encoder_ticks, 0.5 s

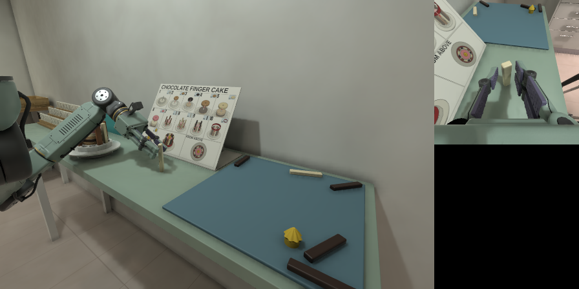R joints -72 56 61 119 62 94 46, 597 -34 78, -8 -83 -55, -100 10 -1, 34. Torso joints 618. Base. Camera 97 -418 295, 89 32 -32, 35 -94 2
1225,2688,2740,3403,2758,3122,2571,34,618,0,0,2048

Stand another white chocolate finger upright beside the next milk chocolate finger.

1430,3063,2815,3353,2785,3269,2907,34,617,0,0,2048
